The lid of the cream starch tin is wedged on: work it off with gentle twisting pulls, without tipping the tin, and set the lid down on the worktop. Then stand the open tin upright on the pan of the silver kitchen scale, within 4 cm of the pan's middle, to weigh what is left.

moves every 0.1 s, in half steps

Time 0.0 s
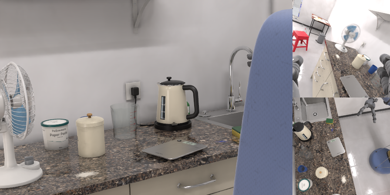C510 R598550626402518489482459589152t500408677i515590678m485590678e737606573

R500496496
hold
R499498497
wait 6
R494496498504500500500t500501500i500499500m500499500
R477500504520500499500t500509500i500491500m500491500
R455502511539500498500t500512500i500488500m500488500
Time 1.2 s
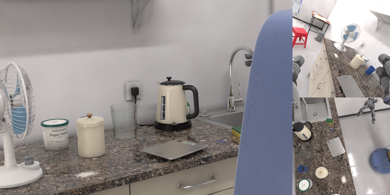C510 R595550627402519490482451585148t500414677i515584679m485584679e737605574

R439504515563496496500t500511500i500489500m500489500
R428504520583494495500t500509499i500490499m500490499
R424504520597490492500t500507500i500489500m500489500
R424504520602486490500t500506500i500489500m500489500
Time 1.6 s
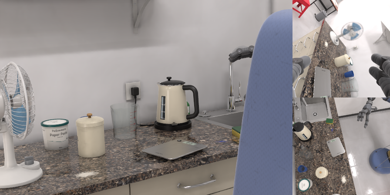C510 R580552632404527498475412540123t500425677i515570678m485570678e737594583

R431504519598484490500t500506500i500489500m500489500
R435504518592484490500t500507500i500489500m500489500
R440502516583484489500t500507500i500489500m500489500e491444540
R446500513573486487500t500508500i500489500m500489500e493444536
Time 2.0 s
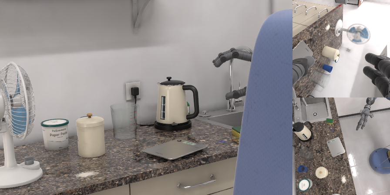C510 R567554636406532505467408477102t500433677i515557678m485557678e735581593

R451502511567486487500t500508500i500489500m500489500e480466535
R451502511565484486500t500509499i500488496m500488496
R448502512568482485500t500509499i500488491m500488491
R447502514568482483500t500509500i500488486m500488486
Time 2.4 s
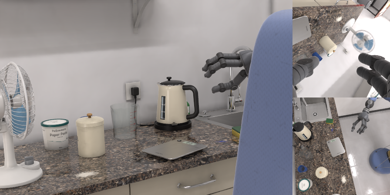C510 R556555639408537511465434433075t500444676i515542672m485542672e726577602

R444504513572480480500t500509500i500488485m500488485
R439502515579476479500t500512493i500489490m500489490
R433502517585470475500t500512488i500497495m500497495
R429504518589466470500t500512485i500497499m500497499
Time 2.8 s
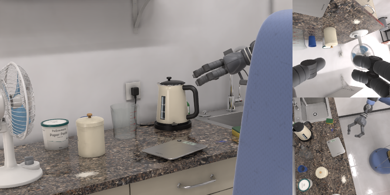C510 R543557644411543517476489404050t500459668i515531660m485531660e711577613

R426504519592464467500t500512488i500497500m500497500
R424504520593462465500t500509493
R424504520593460465500t500504500i500499500m500499500
R425504518590458461500t500500503i500495499m500495499
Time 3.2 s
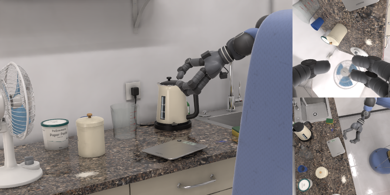C510 R527559649417550524509555417038t500468660i515529660m485529660e691574624

R424506520587456458500t500497500i500499500m500499500
R424504520585454457500t500503498
R424504520578456457500
R424504520571458459500i500501500m500501500
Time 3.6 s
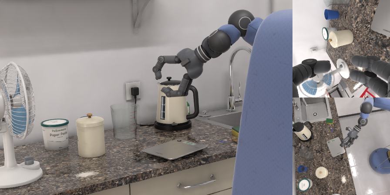C510 R511561654424558531550581469035t500470659i515527660m485527660e670566633

R424506520565460459500
R424506520558462460500i500501500
R424504520551466462500
R424504520544468463500
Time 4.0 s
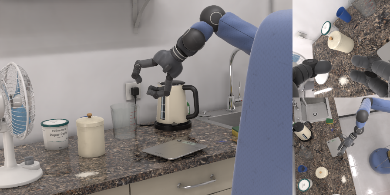C510 R495563659432564536573566518035t500471659i515528660m485528660e650557637

R424504520537472465500
R424506520532476467500e422430509
R424506520529478470500e433406507
R426502521526480471500
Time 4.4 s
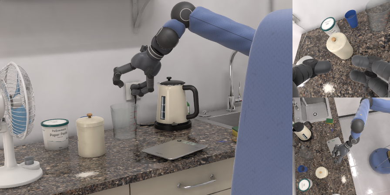C510 R479565664441570540579540545035t500471659i515528660m485528660e632542639

R426504521522480470500e421394493
R421504521518482470500e418380486
R424500525517484472500e407406480
R426506521514484473500e394446475
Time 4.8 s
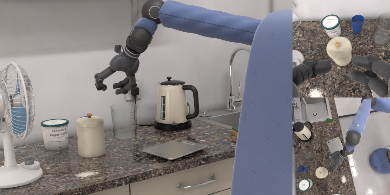C510 R463567669451576543578516560035t500471659i515528660m485528660e614520636

R425506523512484475500
R425510523512484475500
R427516523512484475500
R430524527511484476500e394466453
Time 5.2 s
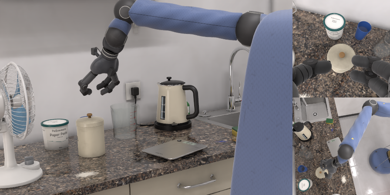C510 R448570675461581544571496570035t500471659i515528660m485528660e591513628

R437530531510482478500e403472452
R448538536510480480500
R459546536509480482500
R471548532508484490500
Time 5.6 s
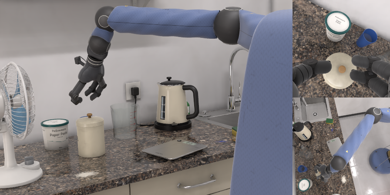C510 R437578683467583545558481579035t500471659i515528660m485528660e573509619

R483540523506488496500
R494522510503494499500
hold
hold
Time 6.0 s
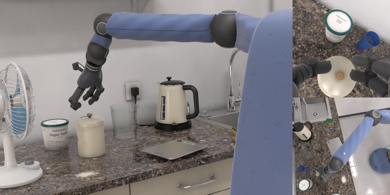C510 R436583686466583545555479581035t500471659i515528660m485528660e570511618

R498498495
R500500496
R503504497
R505506498
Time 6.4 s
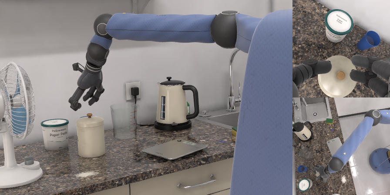C510 R436584686466583545555479581035t500471659i515528660m485528660e570512618

R508506497
R506504496
R506506496
R506506496
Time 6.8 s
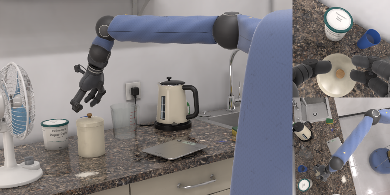C510 R437585686466583545555479581035t500471659i515528660m485528660e572513619

R506506496
R506506496
R506506496
R506506496
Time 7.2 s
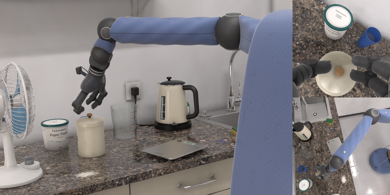C510 R439587686466583545555479581035t500471659i515528660m485528660e573514620

R504506495
R503506497
R501506498
R501506498
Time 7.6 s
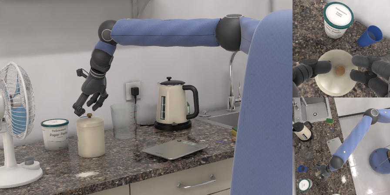C510 R439589686466583545555479581035t500471659i515528660m485528660e574515621

R501506498
R501506498
R501506498
R501506498
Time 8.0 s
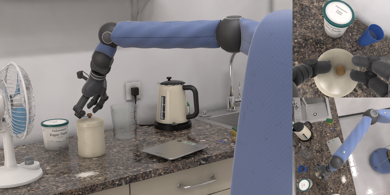C510 R439591686466583545555479581035t500471659i515528660m485528660e574516621

R499506497
R500506496
R500506496
R500508496
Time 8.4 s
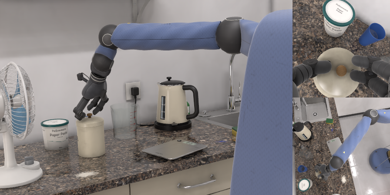C510 R439593686466583545555479581035t500471659i515528660m485528660e574517622

R499508497
R499508497
R501496496
Rt500499501
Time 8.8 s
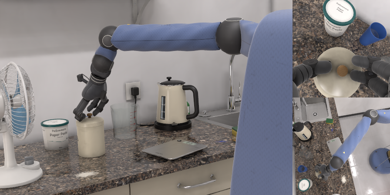C510 R439594686466583545555479581034t500471658i515528660m485528660e574517622

hold
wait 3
R501498498t500503500i500497500m500497500
R500498500t500501500i500499500m500499500
Rt500503498i500497499m500498499
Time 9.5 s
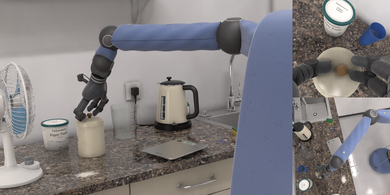C510 R439594686466583545555479581032t500472659i515527660m485526660e575517622

R501498498t500505498i500496499m500496499
Rt500506498
Ri500496499m500496499
Rt500500502i500498501m500498501
Rt500501502i500496501m500497501
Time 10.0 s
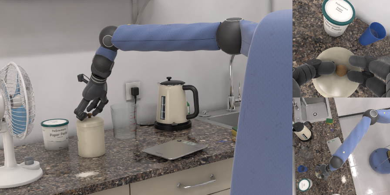C510 R440594686466583545555479581022t500478657i515522659m485522659e575517622

Rt500502502m500497501
Rt500503500i500495500m500496500
Rt500504500i500495500m500495500
Rt500504500i500495500m500495500
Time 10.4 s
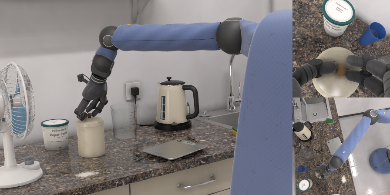C510 R440594686466583545555479581016t500480659i515517660m485519660e575517622

Ri500495500m500501500
Rt500498500i500495500
Ri500495500
Ri500495500
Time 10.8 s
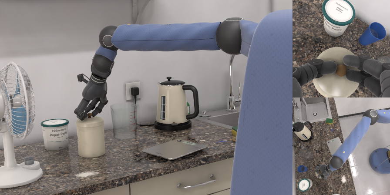C510 R440594686466583545555479581013t500480659i515512660m485520660e575517622

Ri500495500
Rt500503499i500500499m500499500
Rt500506498i500499499m500496499
Rt500508497i500498498m500494498
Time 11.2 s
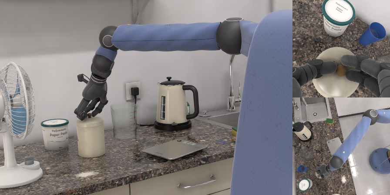C510 R440594686466583545555479581010t500481658i515509659m485519660e575517622

Rt500505498m500496499
R500496496500498500500t500505498m500495498
R500494496500486500500i500498499
R501494496500476500500m500494498
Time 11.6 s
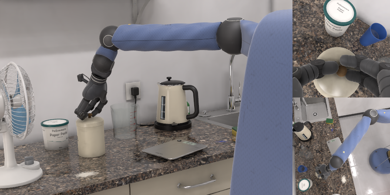C510 R439594686465583543552479583007t500483658i515506658m485519660e576517622

R501494496500474500500t500505498
R500494496500480500500i500499500m500493498e509494504
R499494497500500500500i500498500m500493497e490484492
R499492497500522500500m500492497e469488482
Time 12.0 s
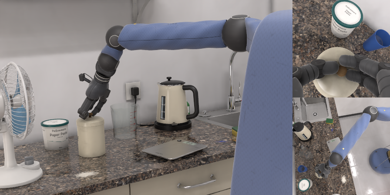C510 R440593686460583539542479588005t500484658i515505658m485519660e579515624

R498494495500534500500
R500496496500536500500
R500496496500534500500
R501494498500528500500
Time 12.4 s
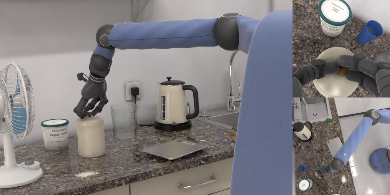C510 R440593687470583547562480575005t500484658i515504658m485518661e571514619

R500494496501508498500
R501494496503486499500
R501494496502472501500
R501492498500468500500
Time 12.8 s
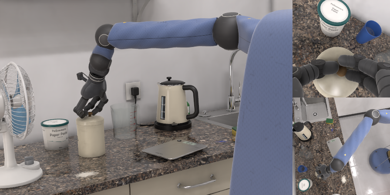C510 R440592686468583546559479578005t500484658i515504658m485518661e573513620

R499492497500476500500
R498492495500486500500
R498494493500492500500
hold
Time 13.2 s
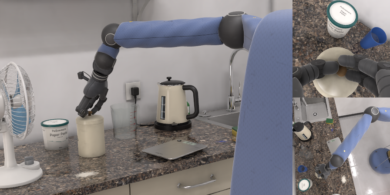C510 R439592686463583542548479585005t500484658i515504658m485518661e577513622

hold
hold
R499496497
R499492497
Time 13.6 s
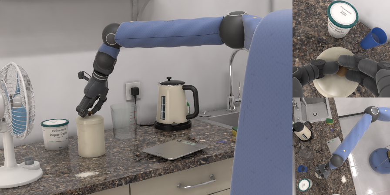C510 R440591686462583542548479585005t500484658i515504658m485518661e577513622

R502476494t500505498i500499500m500491496
R507462488
R528464466
R551478440
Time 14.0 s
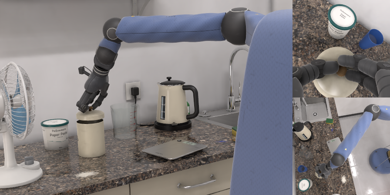C510 R442586683462583542548479585004t500484659i515503658m485518661e581509623

R568492423
R571500416498498499500
R571504414
R570504413
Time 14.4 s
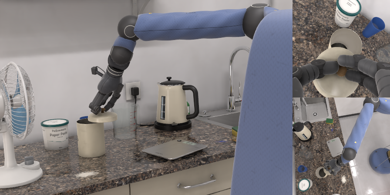C510 R457585667461582542547479585004t500484659i515503658m485518661e598507630

R569514415
R565528420499498497500
R547562443
R528590466
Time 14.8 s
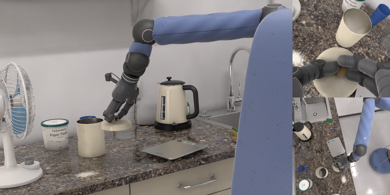C510 R470592652461582542546478586004t500484659i515503658m485518661e609509633

R510610485
R503610493
R500598496
R501580496
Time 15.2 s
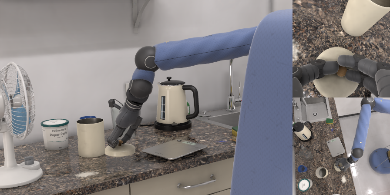C510 R471615651462583541546479586004t500484659i515503658m485518661e609521635

R501556496
R501538496
R499516497
hold
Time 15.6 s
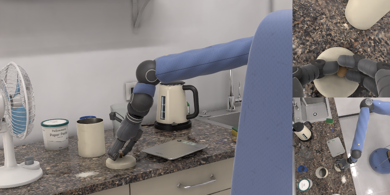C510 R471624650462583541546479586004t500484658i515503658m485518660e608527635

hold
Rt500504498m500493497
Rt500501499m500498499
Rt500499500i500501500m500501500
Rt500498500i500502500m500502500
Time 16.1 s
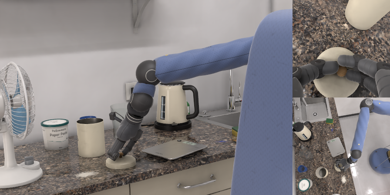C510 R471624650462583541546479586005t500483658i515503658m485519661e608527635

Rt500496500i500504500m500503500
Rt500495500i500505500m500504500
Rt500490501i500517502m500509500
Rt500494500i500516502m500509499
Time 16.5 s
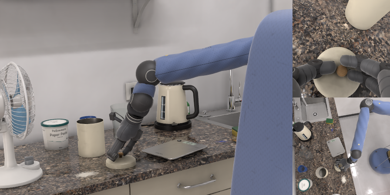C510 R471624651462583541546479586016t500478659i515509658m485524661e608527635

Rt500497500i500513502m500505499
Ri500507501m500498500
Rm500495500
Rm500495500
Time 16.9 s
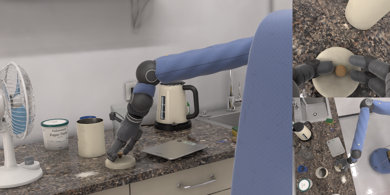C510 R471624651462583541546479586027t500475658i515523660m485527660e608527635

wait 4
R500496496
hold
R500496496
hold
hold
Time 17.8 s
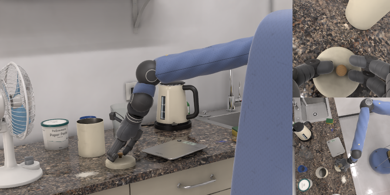C510 R471624650462583541546479586026t500475659i515523660m485524660e608527635

R499476497499502502500t500495500i500505500m500505500
R499452497
R501432496499504504500t500489502i500513503m500512503
R500424496499504504500t500488509i500519516m500518516
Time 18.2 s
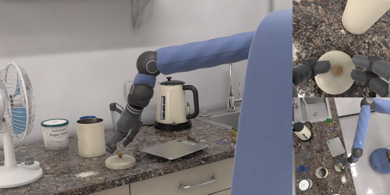C510 R472614650461582541549481585042t500467660i515532662m485532662e610523636

R500420496499504504500t500478517i500522517m500522517
R499418497499506504500t500473515i500525513m500525513
R498418499499506504500t500470509i500525505m500525505
R495418502498506506500t500478502i500522501m500522501
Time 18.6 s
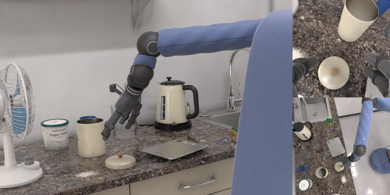C510 R471597650459581541552483584106t500435678i515563679m485563679e611515635

R488424515495508507500m500515500
R479436528495512509500t500494499
R466456545496514511500
R458478555495514513500
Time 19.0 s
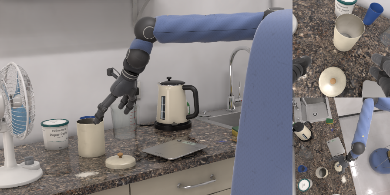C510 R466586658458580542560491579125t500426677i515573678m485573678e610511634

R456494558495514513500i500501500
R457498556497512514500
R464500548498510512500
R474500535499508508500
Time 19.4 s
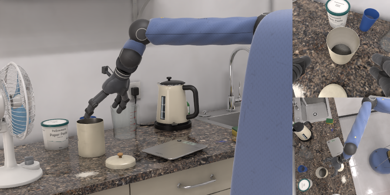C510 R457586670455579542567499574126t500425677i515573678m485573678e605514633

R485500516500506504500
R495498502501502503500
hold
hold
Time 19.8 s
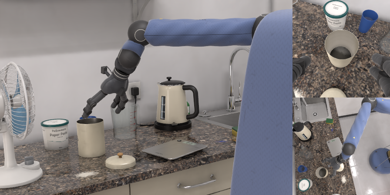C510 R456586671454578543568500573126t500425677i515573678m485573678e604515633

R492510503
R482526513
R475540520
R471546525
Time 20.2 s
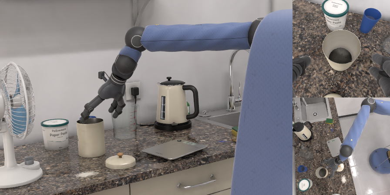C510 R452593675454578543568500573126t500425677i515573678m485573678e601518633

R469550525
R469548525
R471546525
R472546523t500505500i500496500m500497500
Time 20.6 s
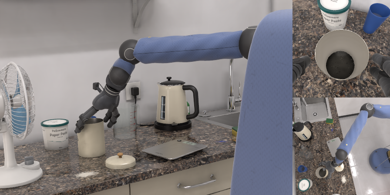C510 R446604681454578542568500573126t500425677i515573678m485573678e594525631

R478538519i500495500m500496500
R482526513t500505500i500495500m500496500
R492512505i500496500m500496500
Rm500496500
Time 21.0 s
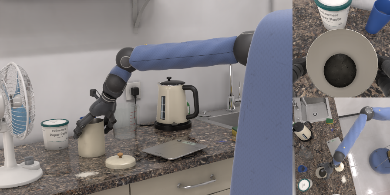C510 R443609684454578543568500573115t500430677i515568678m485569678e590528630

Rt500499500i500499500m500501500
Rt500501500i500496500m500498500
Rt500502500m500497500
Rt500511500i500488500m500489500
